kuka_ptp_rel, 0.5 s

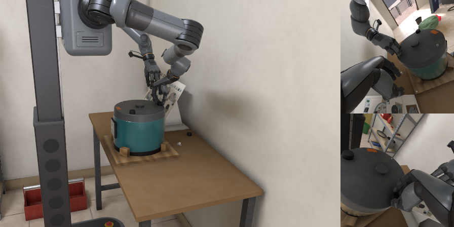R joints 69 34 -91 100 103 -45 -59, 399 70 236, 1 -1 -100, -56 83 -1, 17, tips 16 29 124, 25 62 125, 6 63 124, -13 42 57. L joints 56 91 -88 123 117 -30 -63, 409 248 272, 0 0 -100, -17 99 0, 29, tips 17 -24 123, 26 -70 125, 6 -69 124, -13 -40 67. Torso joints 837. Base. Camera -116 -1300 682, 36 87 -33, 93 -37 5

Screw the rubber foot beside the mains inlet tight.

R: PTP_REL {A1 -9.53, A2 7.14, A3 -3.28, A4 12.52, A5 -53.40, A6 10.55, A7 68.43}
R: GRIP(2.8)
L: PTP_REL {A1 0.03, A2 0.24, A3 -0.09, A4 0.38, A5 -0.26, A6 0.16, A7 0.22}
L: GRIP(29.2)
